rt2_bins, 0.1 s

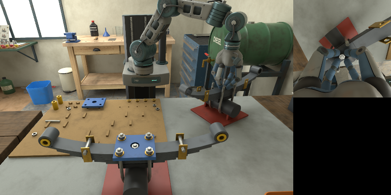R 478 391 156, 0 0 -100, -80 -60 0, 24, tips 0 -22 158, 22 0 157, 0 21 157, -22 0 157. Base. Camera 1216 36 487, -89 1 -46, 2 100 -2

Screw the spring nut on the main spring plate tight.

0 128 128 128 128 128 125 224 128 132 128 124 128 128 128 124 128 131 128 128 128 128 128
